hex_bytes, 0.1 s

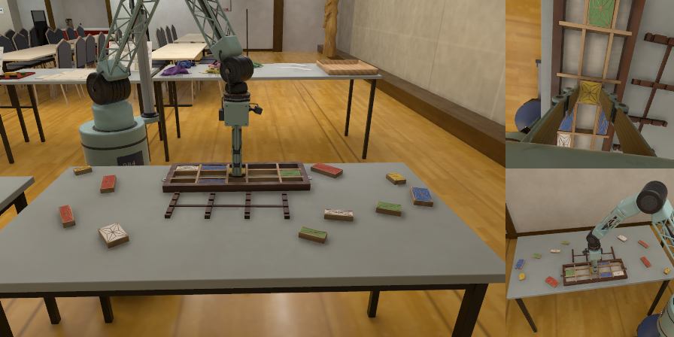R -59 527 1208, -2 100 -2, 1 -2 -100, 55. Base. Camera 585, 0 41 91, 100 0 0

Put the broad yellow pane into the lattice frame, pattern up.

7F98038178118067FFBE2800800800
